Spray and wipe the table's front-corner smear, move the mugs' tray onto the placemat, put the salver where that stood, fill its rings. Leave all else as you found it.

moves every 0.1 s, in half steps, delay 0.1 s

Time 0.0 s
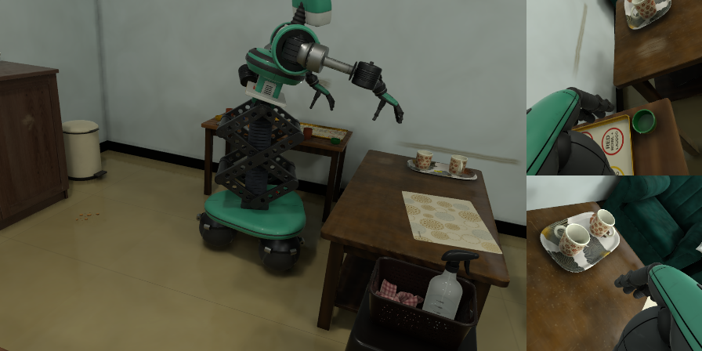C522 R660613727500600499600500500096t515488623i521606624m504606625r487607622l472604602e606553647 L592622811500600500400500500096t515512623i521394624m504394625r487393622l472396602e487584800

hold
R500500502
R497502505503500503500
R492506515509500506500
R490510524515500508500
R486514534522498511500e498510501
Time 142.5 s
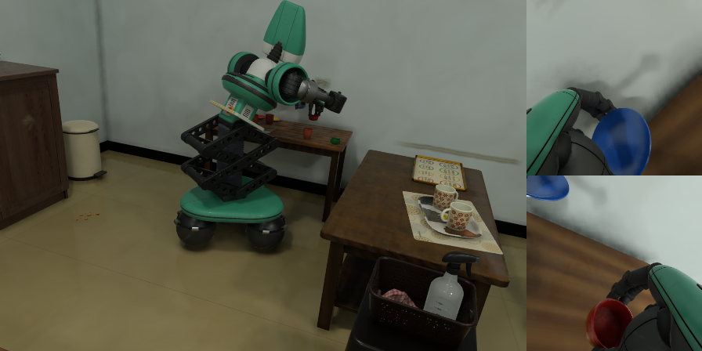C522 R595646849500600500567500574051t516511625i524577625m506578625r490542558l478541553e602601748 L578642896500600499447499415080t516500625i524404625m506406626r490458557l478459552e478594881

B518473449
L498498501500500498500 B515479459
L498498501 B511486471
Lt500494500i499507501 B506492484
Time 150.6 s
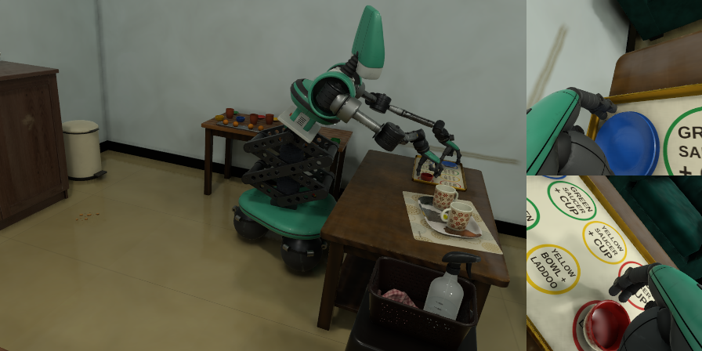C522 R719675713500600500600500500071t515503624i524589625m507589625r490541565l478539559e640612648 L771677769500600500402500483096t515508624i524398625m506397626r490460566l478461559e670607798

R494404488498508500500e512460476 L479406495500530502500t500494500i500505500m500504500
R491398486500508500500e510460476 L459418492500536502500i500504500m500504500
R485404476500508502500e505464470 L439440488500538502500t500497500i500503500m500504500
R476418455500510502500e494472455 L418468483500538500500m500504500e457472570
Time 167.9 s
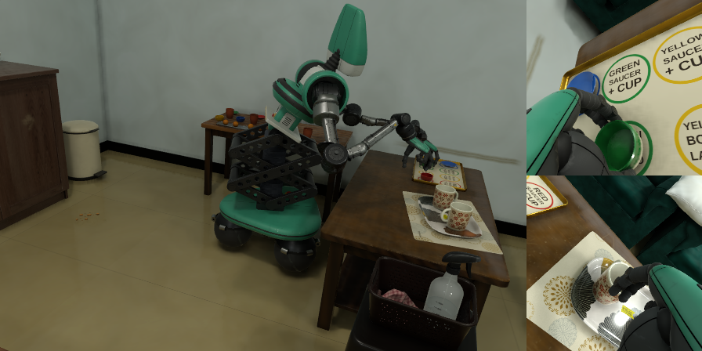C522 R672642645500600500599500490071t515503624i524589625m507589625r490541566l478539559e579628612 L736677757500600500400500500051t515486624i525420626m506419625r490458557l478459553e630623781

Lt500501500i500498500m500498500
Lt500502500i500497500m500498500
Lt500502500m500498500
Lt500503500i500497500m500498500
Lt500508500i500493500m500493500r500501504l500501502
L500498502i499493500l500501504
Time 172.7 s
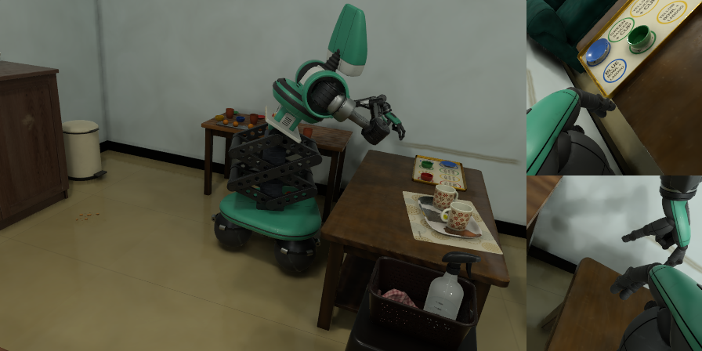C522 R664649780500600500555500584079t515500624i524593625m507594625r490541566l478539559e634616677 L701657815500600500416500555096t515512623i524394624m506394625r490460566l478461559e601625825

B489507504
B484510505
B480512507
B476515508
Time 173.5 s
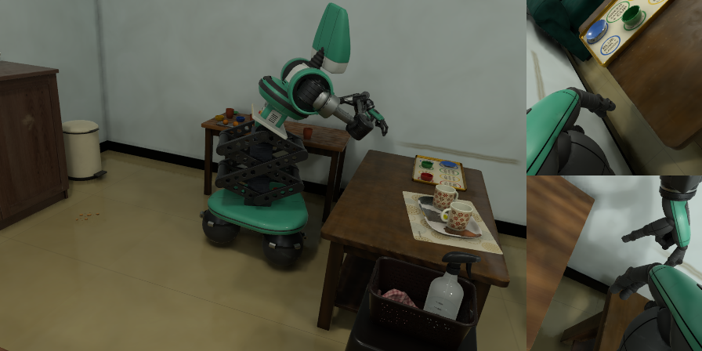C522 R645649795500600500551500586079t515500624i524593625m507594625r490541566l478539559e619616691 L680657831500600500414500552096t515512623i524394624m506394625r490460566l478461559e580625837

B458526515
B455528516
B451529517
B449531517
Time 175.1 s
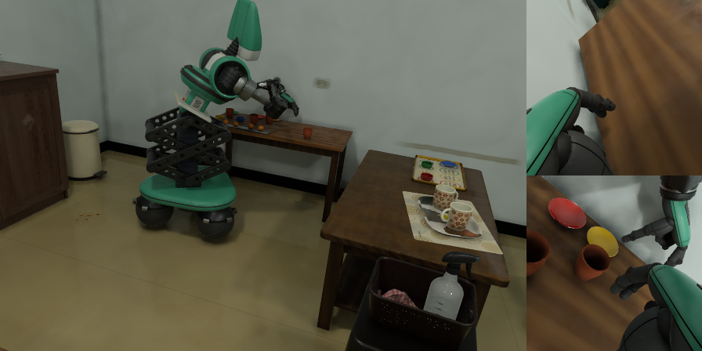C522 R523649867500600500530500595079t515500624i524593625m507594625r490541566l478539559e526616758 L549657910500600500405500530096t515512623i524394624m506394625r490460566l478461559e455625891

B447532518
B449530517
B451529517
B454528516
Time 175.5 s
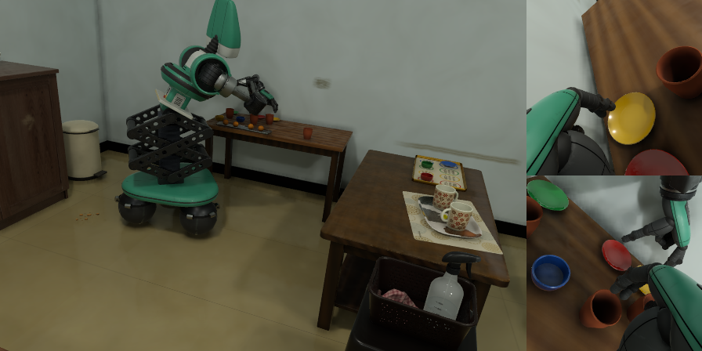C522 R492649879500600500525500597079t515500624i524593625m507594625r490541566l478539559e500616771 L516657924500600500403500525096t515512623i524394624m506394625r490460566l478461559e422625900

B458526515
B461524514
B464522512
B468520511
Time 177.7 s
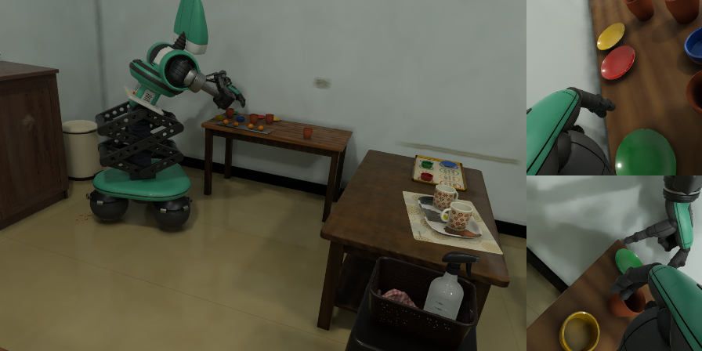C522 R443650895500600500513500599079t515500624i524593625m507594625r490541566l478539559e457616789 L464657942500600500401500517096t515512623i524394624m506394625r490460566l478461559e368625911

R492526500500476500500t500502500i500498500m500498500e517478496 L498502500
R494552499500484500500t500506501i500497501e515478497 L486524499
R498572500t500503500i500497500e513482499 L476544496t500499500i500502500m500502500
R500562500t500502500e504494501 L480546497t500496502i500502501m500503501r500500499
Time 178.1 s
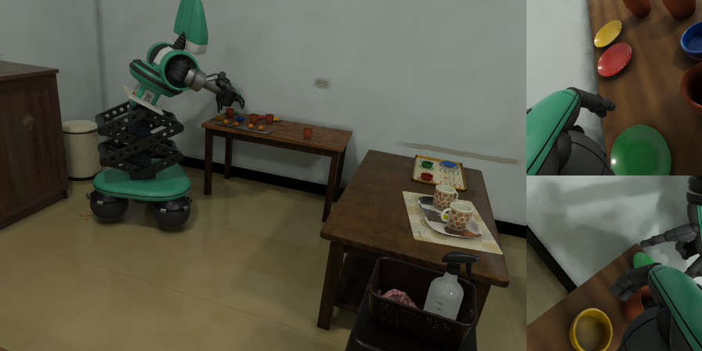C522 R442656895501600500500500600075t515502624i524592625m507593625r490541566l478539559e461611789 L462659942500600500401500517096t515512623i524394624m506394625r490460566l478461559e367626911

R500542498500500502500t500505500i500497500m500497500r500500499l501500499 L492538498i500503501m500503500r501500500
R498526500t500503500i500497500m500495500r500500501l501500500 L500530500t500495501i500503501m500501500r501500500
R498520500t500503500i500496500m500495500 L500526500t500491502i500505501m500503500r500500499l501500499
R500510500t500502500i500498500m500499500r500500501 L500514500t500492502i500505501r500500497l501499497
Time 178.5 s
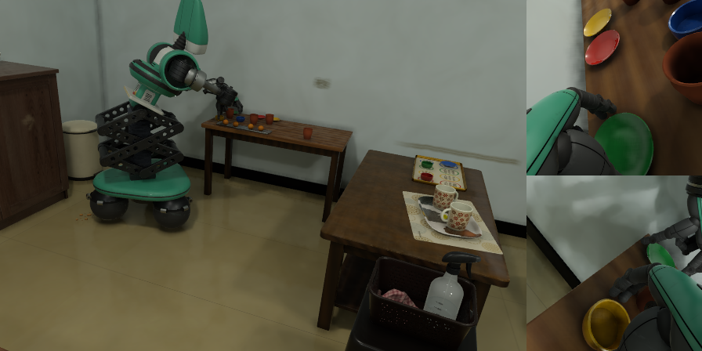C522 R442668895500600500500500600066t515507625i523588625m507589625r490541566l479539559e461611789 L460669942500600500401500517094t515507624i524399626m506397625r491460566l478461559e364628909

Rt500507500i500496500m500497500r500500498l500500498 Lt500501500i500499500m500501500r499500500l501500500
Rt500501500i500499500m500499500r500499500l500499500 Lt500499500i500501500m500502500r500499500l500499500
Rt500504500i500497500m500496500r500500498l500500499 Lt500498500m500503500r500499498l500500498
Ri500496500m500496500r500500501l500500501 Lt500496501r500500497
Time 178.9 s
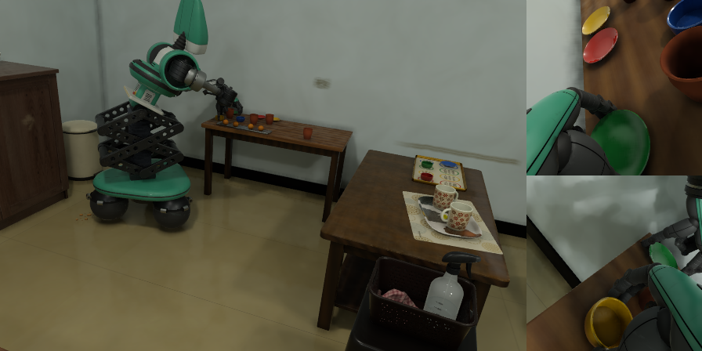C522 R442668895500600500500500600059t515511625i523584625m507586625r490540565l479539558e460612789 L460670942500600500401500517090t515504625i524400626m506399625r490460565l479461558e364629908

Rt500508500i500490500m500491500 Lt500496500i500502500m500504500r500500497l500500498
Rt500501500i500496500m500495500 Li500503500r500500497l500499498
Rt500504500i500499500m500499500r500500499 Ll501499498
Rt500507499m500500499r500500497l501500497 Lt501497500i500504500m500503500r500500497l500499498
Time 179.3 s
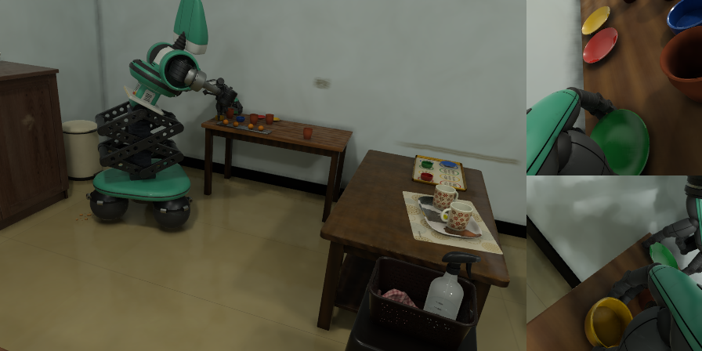C522 R442668895500600500500500600053t515512625i524579626m507580626r490540566l479539559e460612789 L460670942500600500401500517084t515500625i524402626m506402625r490459561l479460555e364629908

Lt501496500r500499498l500499498
Rt501508499i500496499m500496499r500500497 Li500504501m500503501
Rr500500497l500500498 Lt500495501i500505501m500503501r499499499
Ri500495500m500495500l500500498 Lr499499499
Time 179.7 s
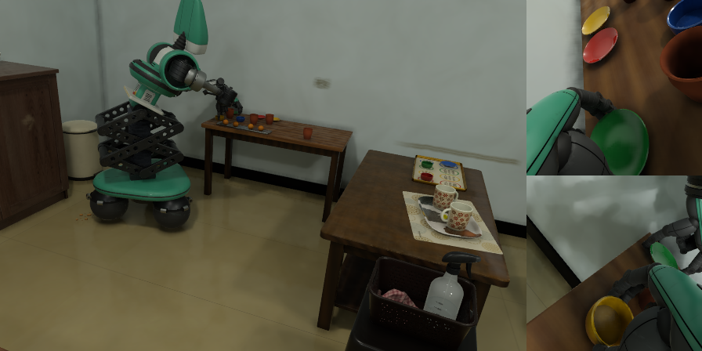C522 R442668895500600500500500600052t515514624i524581625m507582625r490540562l479539556e460612789 L460670942500600500401500517082t515500625i524403626m506403625r490459558l478459553e364629908

Rr500500497l500500498 Lt500495500m500503500
R500494500 L498496500t500494500
R500474500r500501498l500501498 L500476498500498500500
R502450499500504500500 L502448499500494500500m500501500
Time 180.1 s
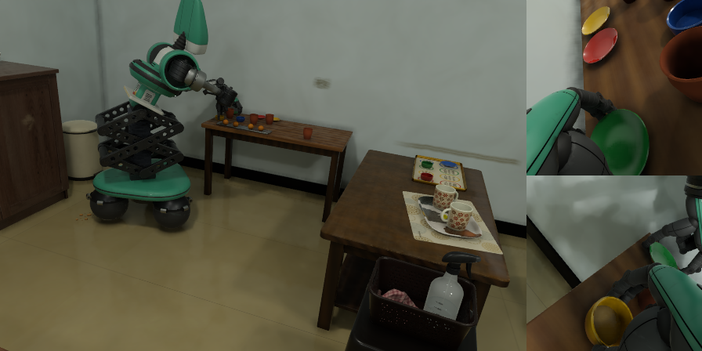C522 R442668895500600500500500600051t516514624i524580626m507581626r490540560l479539554e460612789 L460670942500600500401500517081t515500625i524404626m506405625r490458558l478459553e364629908

R507424496500512500500 L509422498502482500500
R514406491500518498500r500501499l500501499e522462495 L514408495500470500500
R531408483500524498500e526458487 L523410491500464500500
R548422472500528500500e526466477 L531422489500462500500
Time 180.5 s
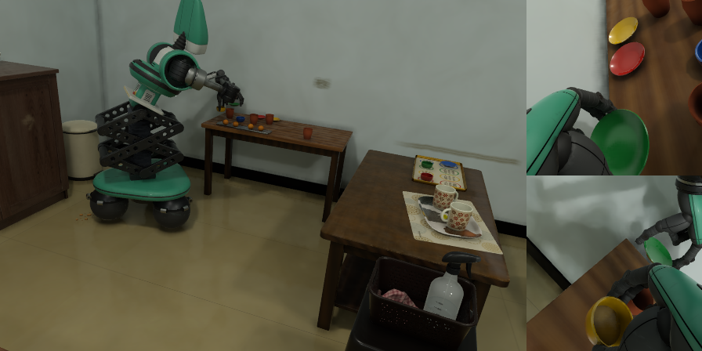C522 R445650894500600500510500599051t516514624i524580626m507581626r490541558l478541552e464606788 L462653941500600500400500500080t515500625i524404626m506405625r490458558l478459553e364626911

R568450464500526502500e527480465 L547442484500462500500
R582478456498524501500e527490455 L562462480500462498500
R589494451498524500500e524496450 L578482475500462498500
R591496452500524500500e518498449 L589492471500462500500
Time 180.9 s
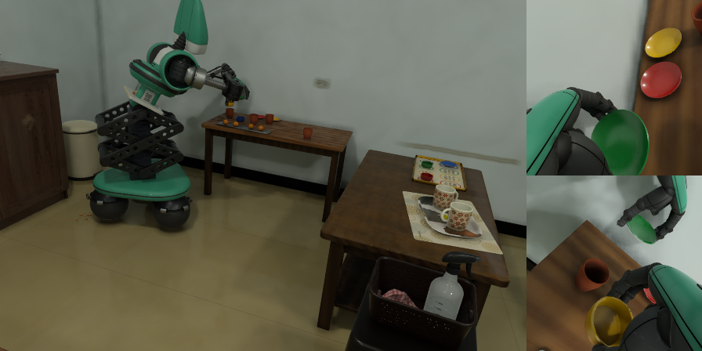C522 R460642885500600500530500595051t516514624i524580626m507581626r490542558l478541552e470601780 L474642937500600500404500472080t515500625i524404626m506405625r490458558l478459553e373625911

R589498453500522500500e516498450 L591496470500464500500
R589500451500522500500e513496454 L591498470502464499500
R591500452500522500500e512496456 L593500470502462499500
R587498454500522498500e509494461 L591498470502464499500
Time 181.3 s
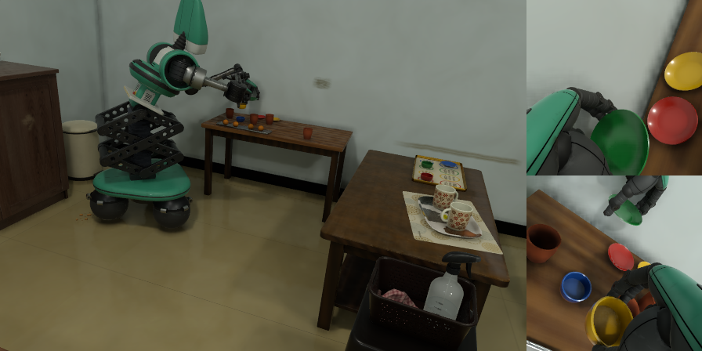C522 R480642875499600500546500589051t516514624i524580626m507581626r490542558l478541552e473601769 L494642931500600500416500446080t515500625i524404626m506405625r490458558l478459553e392623905

R571498461499518498500 L576500475500470498500
R554498472498514500500 L556498482500478498500t501494501i498505501
R528500484500508500500 L527500490502488500500
hold
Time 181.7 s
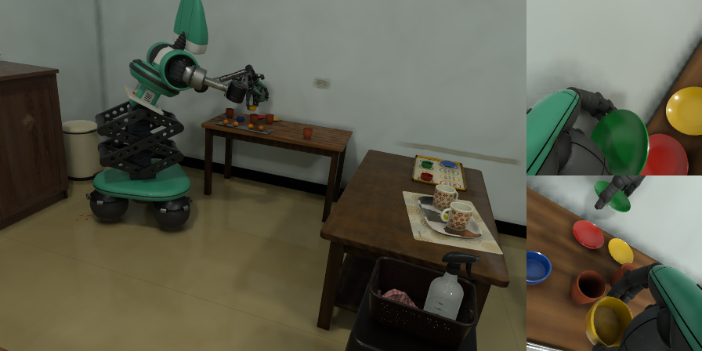C522 R495642867500600500557500582051t516514624i524580626m507581626r490542558l478541552e475600763 L509641926500600500429500430080t515500625i523404626m506405625r490458558l478459553e409616896

hold
hold
L500500500
B501499499
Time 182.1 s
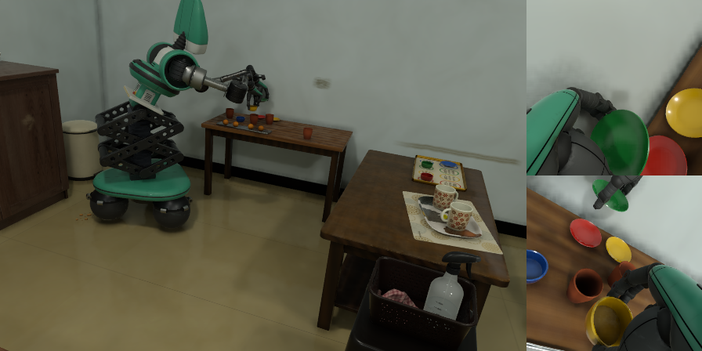C522 R495642867500600500557500582051t516514624i524580626m507581626r490542558l478541552e475600762 L509641926500600500429500430081t515500625i523404626m506405625r490458558l478459553e410615895

B503498499
B506496498
B509494496
B511493495
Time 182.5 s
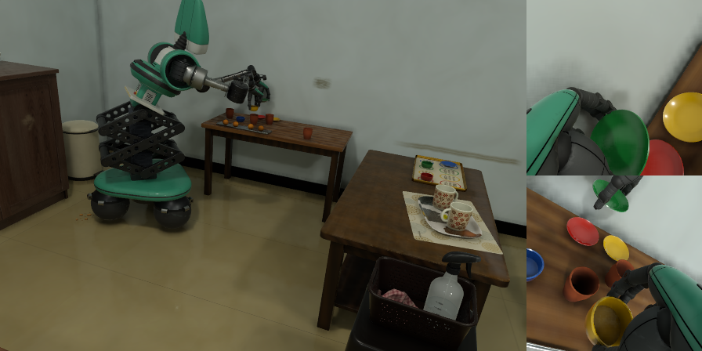C522 R497642866500600500557500582051t516514624i524580626m507581626r490542558l478541552e476600761 L512641925500600500429500430081t515500625i523404626m506405625r490458558l478459553e412615895

B513491494
R500498500 B515490494
B517488493
Lt499494501i501505501 B519487491
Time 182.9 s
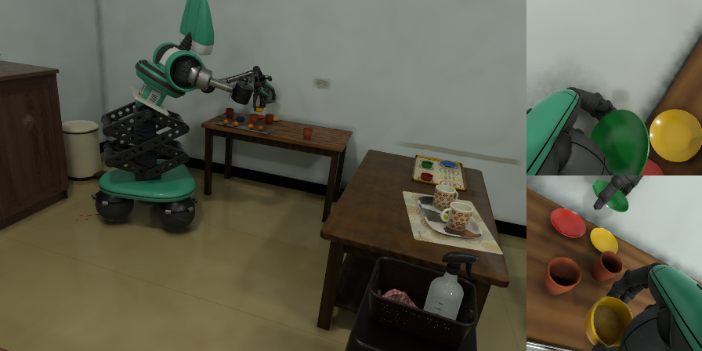C522 R506642862500600500559500581051t516514624i524580626m507581626r490542558l478541552e482600758 L521641920500600500427500431081t515500625i523404626m506405625r490458558l478459553e420615893

B521485490
B522484490
B524483490
B526482488
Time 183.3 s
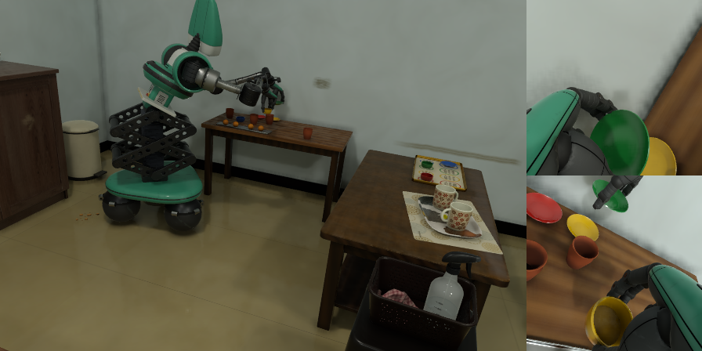C522 R519642855500600500561500579051t516514624i524580626m507581626r490542558l478541552e492600752 L536642913500600500425500434081t514500625i524404626m506405625r490458558l478459553e434615888

B528481487
B529481487
Lt502494500i499505500 B529480487
B530479487
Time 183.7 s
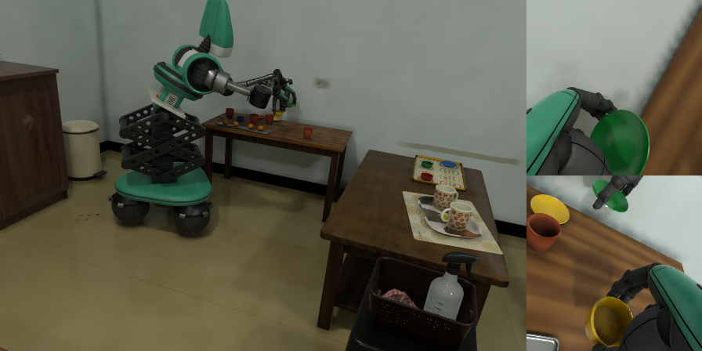C522 R537642845500600500564500577051t516514624i524580626m507581626r490542558l478541552e505600743 L556642902500600500423500437081t514500625i524404626m506405625r490458558l478459553e452615882

B531478486
B532477486
B532477485
B532478485
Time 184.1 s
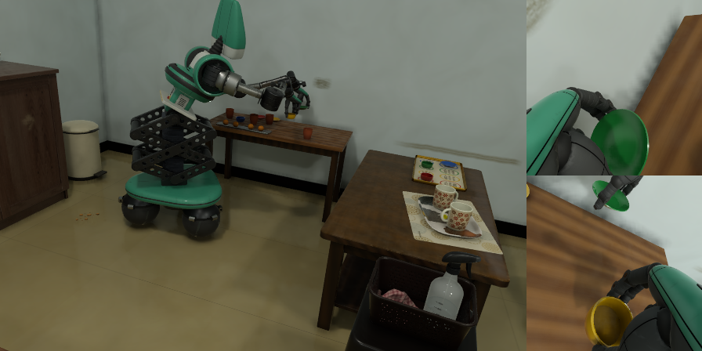C522 R555642833500600500567500574051t516514624i524580626m507581626r490542558l478541552e519600733 L577642890500600500420500440080t515500625i524404625m506405625r490458558l478459553e472615874

B532478485
B533477486
B533477486
Lt499494501m501501500 B532478486
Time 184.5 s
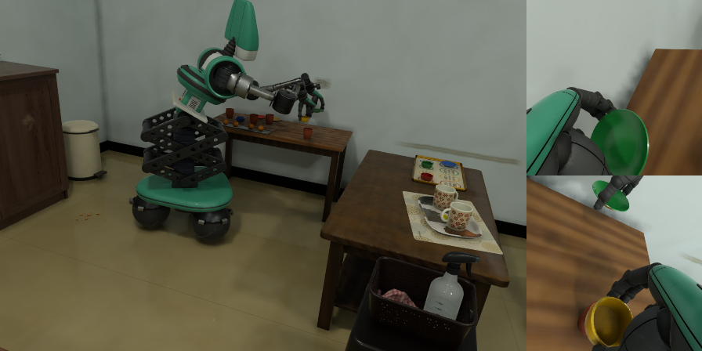C522 R574642820500600500571500571051t516514624i524580626m507581626r490542558l478541552e533600722 L598642876500600500417500444080t515500625i524404625m506405625r490458558l478459553e493615865

B530479486
B529479487
B529480487
B528481487
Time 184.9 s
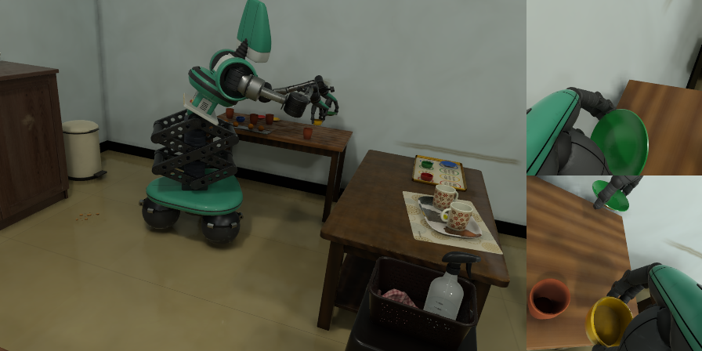C522 R591642808500600500574500568051t516514624i524580626m507581626r490542558l478541552e547600711 L617642862500600500415500447080t514500625i524404625m507405625r490458558l478459553e512615855

B527481488
B525482489
Lt501494501m500501500 B524484490
B522485490
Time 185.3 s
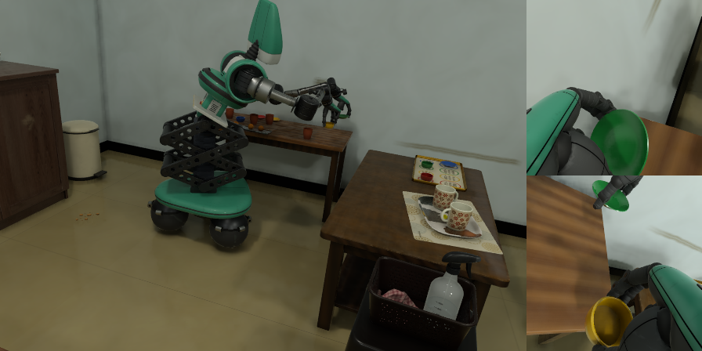C522 R605642796500600500576500565051t516514624i524580626m507581626r490542558l478541552e558600701 L634642849500600501413500450080t514500625i524404625m507405625r490458558l478459553e529615846

B520486491
B518488492
B516489493
B514490494
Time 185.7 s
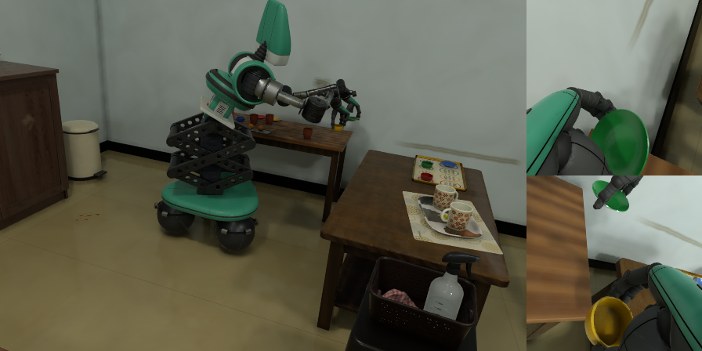C522 R616642787500600500578500563051t516514624i524580626m507581626r490542558l478541552e566600693 L646642840500600501412500452080t515500625i524404625m507405625r490458558l478459553e541615839

B511492495
B509494495
B507495496
B505497498
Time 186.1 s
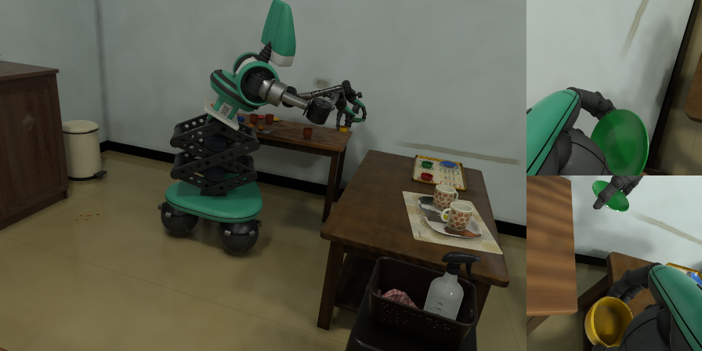C522 R621642782500600500579500562051t516514624i524580626m507581626r490542558l478541552e570600688 L652642834500600500411500454080t515500625i524404625m507405625r490458558l478459553e548615835

Lt502494501m499501500
B501500500
B502499499
B505499497
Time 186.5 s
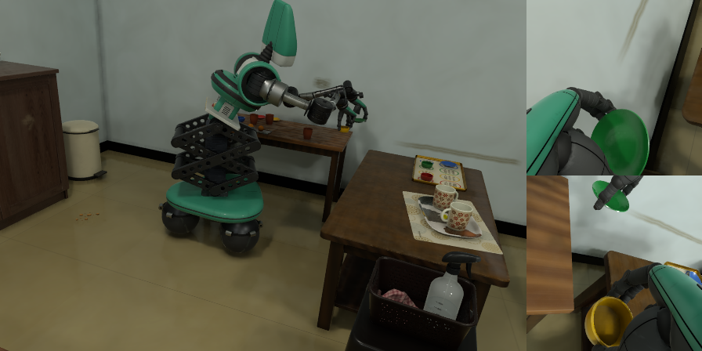C522 R622642781500600500579500562051t516514624i524580626m507581626r490542558l478541552e572600687 L653641833500600500411500454080t516500625i524404625m506405625r490458558l478459553e550615834

B508498496
Lt499494500 B511498495
B513497494
B515497493
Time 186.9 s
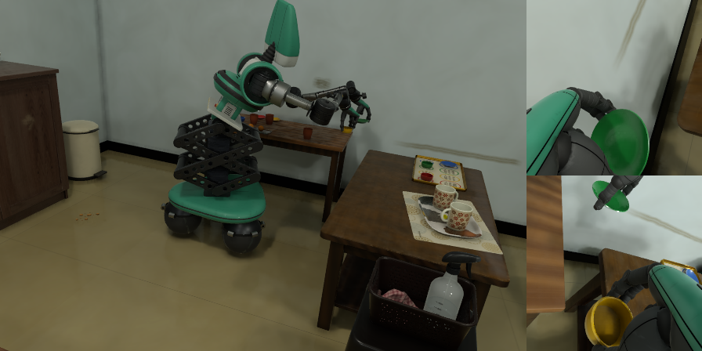C522 R627642778500600500580500560051t516514624i524580626m507581626r490542558l478541552e574600685 L658642830500600500411500455080t515500625i524404625m506405625r490458558l478459553e554615832

B517497492
B520496490
B522496489
B523495489
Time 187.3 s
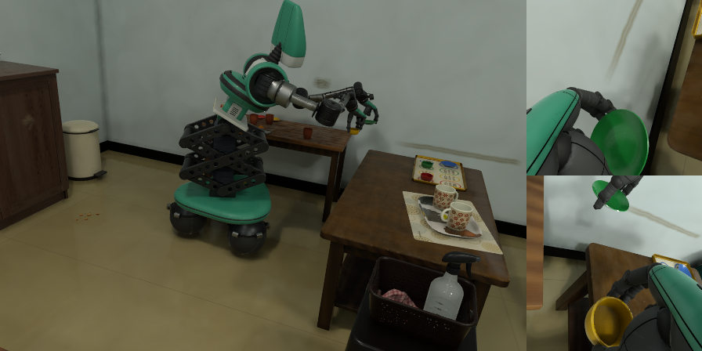C522 R635642773500600500581500558051t516514624i524580626m507581626r490542558l478541552e580600682 L668641824500600500409500458080t515500625i524404625m506405625r490458558l478459553e563615829

B525495488
B527495487
B528494486
B529494486
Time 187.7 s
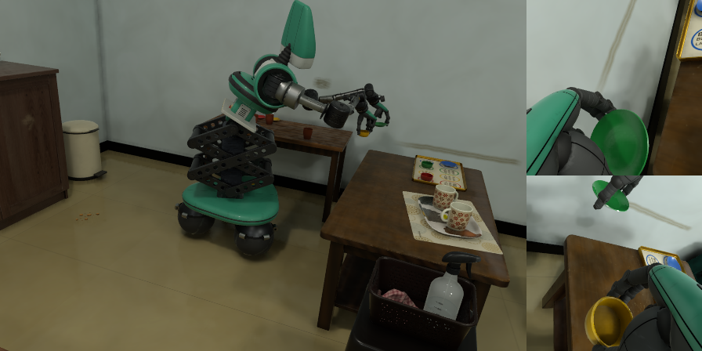C522 R648642765500600500583500555051t516514624i524580626m507581626r490542558l478541552e589600676 L682641815500600500408500461080t515500625i524404625m506405625r490458558l478459553e577615824

B530494486
B531494485
B532493485
B532493484
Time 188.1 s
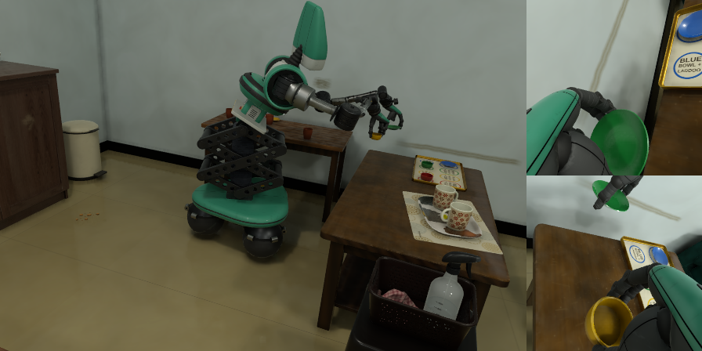C522 R662642756500600500586500551051t516514624i524580626m507581626r490542558l478541552e599600669 L699642804500600500406500465080t515500625i524404625m506405625r490458558l478459553e594615817

B532493484
B532493484
B533493485
B532494485
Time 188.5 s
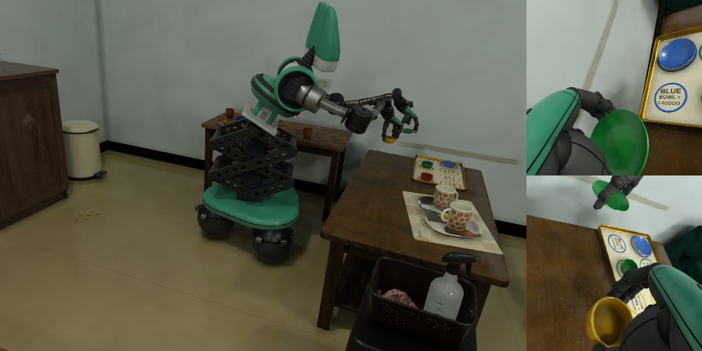C522 R674642745500600500588500548051t516514624i524580626m507581626r490542558l478541552e609600661 L713642792500600500405500469080t515500625i524404625m506405625r490458558l478459553e611615809

B531494485
B531494485
B530494485
B529494486
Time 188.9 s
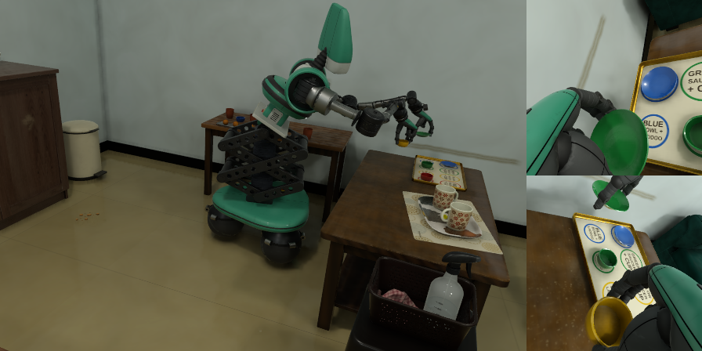C522 R688642734500600500590500544051t516514624i524580626m507581626r490542558l478541552e619600653 L729642779500600500404500474080t515500625i524404625m506405625r490458558l478459553e628615801

B527494487
B526494488
B525495488
B523496489
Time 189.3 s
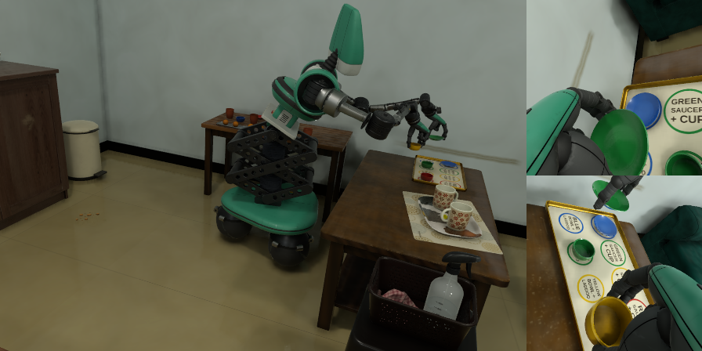C522 R701642722500600500592500539051t516514624i524580626m507581626r490542558l478541552e627600645 L744642765500600500402500478080t515500625i524404625m506405625r490458558l478459553e642615792

B521496490
B518496491
B516496492
B514497493
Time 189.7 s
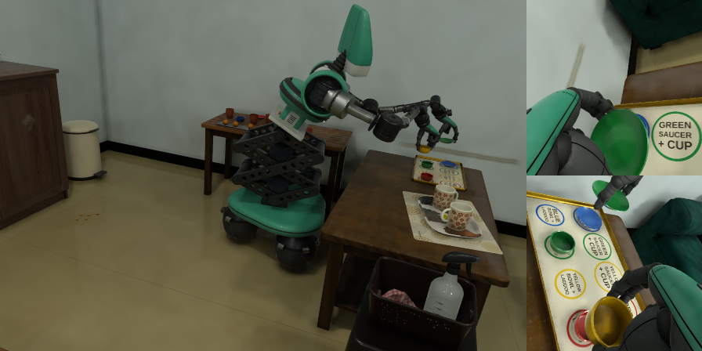C522 R709642714500600500593500537051t516514624i524580626m507581626r490542558l478541552e633600639 L753642755500600501402500481080t515500625i524404625m506405625r490458558l478459553e653615786

B512498494
L500498502498500500500 B510498495
B508499497
B505499498
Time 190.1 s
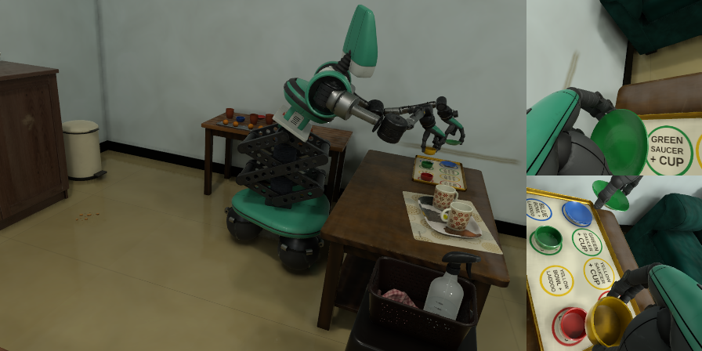C522 R713642710500600500594500535051t516514624i524580626m507581626r490542558l478541552e636600635 L758642750500600500402500483080t515500625i524404625m506405625r490458558l478459553e659615782

L498498500
hold
hold
hold
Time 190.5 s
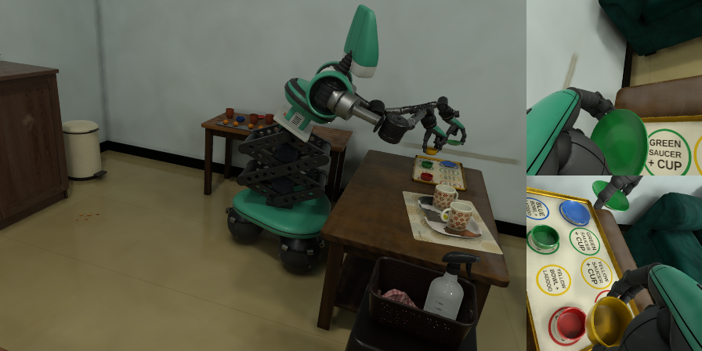C522 R714642709500600500594500535051t516514624i524580626m507581626r490542558l478541552e637600634 L759641749500600500401500483080t515500625i524404625m506405625r490458558l478459553e660615781

hold
L502522499
L505548495
L506576491
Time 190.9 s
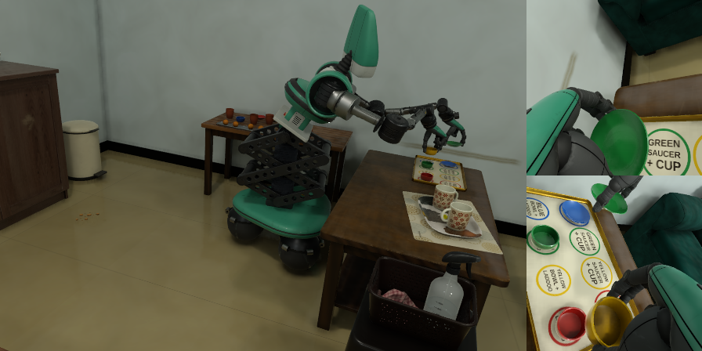C522 R714642709500600500594500535051t516514624i524580626m507581626r490542558l478541552e637600634 L759645749500600500401500483080t515500625i524404625m506405625r490458558l478459553e660616781

L509592490
L508602492
L508598494
L505580497
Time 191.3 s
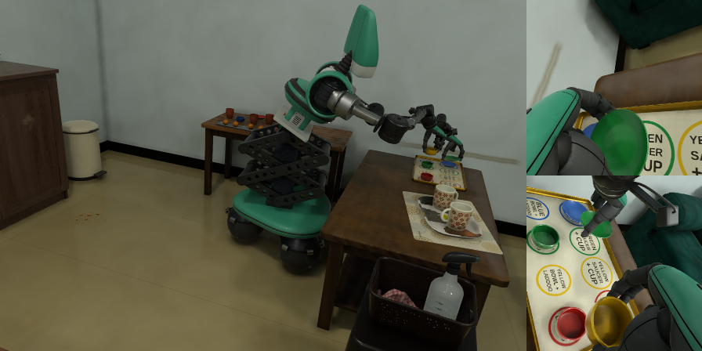C522 R714642709500600500594500535051t516514624i524580626m507581626r490542558l478541552e637600634 L761666747499600500401499483080t515500625i524404625m506405625r490458558l478459553e659619777

L500560500
L500540502
L500524500t500496501i500504501m501501500
L500510498t500499500i500501500m500501500
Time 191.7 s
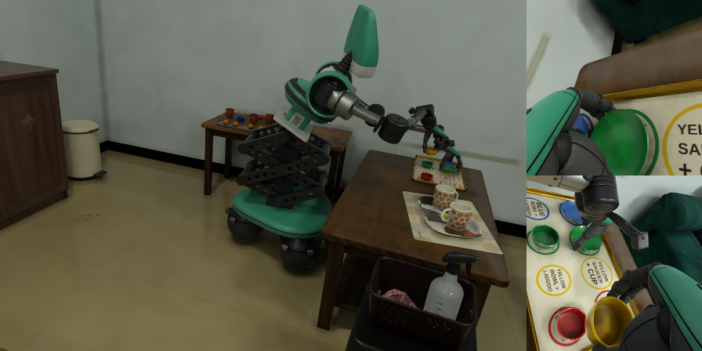C522 R714642709500600500594500535051t516514624i524580626m507581626r490542558l478541552e637600634 L762678747500600500401500483080t515500625i524404625m506405625r490458558l478459553e658619773

L500502500t500501500i500499500m500499500
Lt500501500m500498500
Lt500502500i500498500m500497500
Lt500502500i500498500m500496500
